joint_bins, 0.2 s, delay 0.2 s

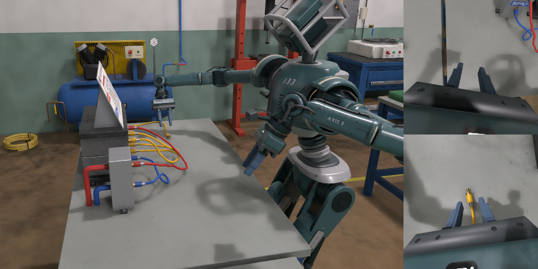R joints 65 64 -66 50 109 -94 -110, 467 -496 916, -3 49 -87, 100 8 1, 36. L joints 108 99 -91 138 87 -75 27, 362 336 1070, 50 -13 -86, -24 -97 0, 36. Torso joints 410. Base. Camera 703 1190 1517, -22 -91 -36, -97 24 1

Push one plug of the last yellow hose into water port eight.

128 128 128 128 128 128 128 84 128 128 128 128 128 128 128 83 128 128 128 128
